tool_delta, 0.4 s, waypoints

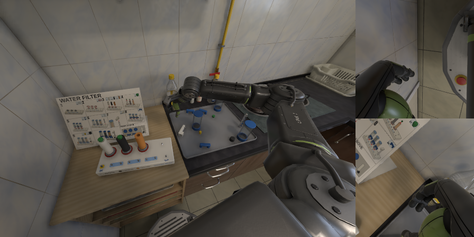R -21 427 474, 0 100 1, -60 -1 80, 40, tips 15 19 124, 23 74 126, 6 74 125, -10 40 66, -21 39 59. L -235 957 -185, 54 61 -59, 69 -71 -10, 96, tips 15 12 123, 21 -106 124, 4 -106 125, -13 -107 122, -28 -104 102. Base. Head -25 45. Camera 1444, 0 71 71, 100 0 0

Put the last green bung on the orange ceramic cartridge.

R354480511501500549499t500500500i500500500m500500500r500500500l501500499 L500500500 B500500500 E501500
